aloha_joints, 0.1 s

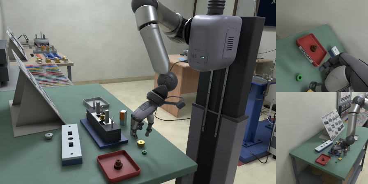R joints 114 -6 36 110 57 53 -39, 440 43 66, 0 -1 -100, 99 -16 0, 18, tips 12 18 104, 13 60 105, 5 37 62, -8 34 55. Torso joints 826. Base. Camera 886 547 436, -61 -73 -31, -78 63 5
[1.990, -0.109, 0.629, 1.922, 0.992, 0.929, -0.677, 0.23, 0.012, 0.018, 0.104, 0.013, 0.060, 0.105, 0.005, 0.037, 0.062, -0.008, 0.034, 0.055, 0.826, 0.000, 0.000, 0.000]

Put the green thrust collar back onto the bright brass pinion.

[1.884, -0.175, 0.611, 1.830, 0.957, 0.944, -0.638, 0.22, 0.013, 0.018, 0.104, 0.013, 0.060, 0.105, 0.005, 0.037, 0.063, -0.008, 0.033, 0.055, 0.826, 0.000, 0.000, 0.000]
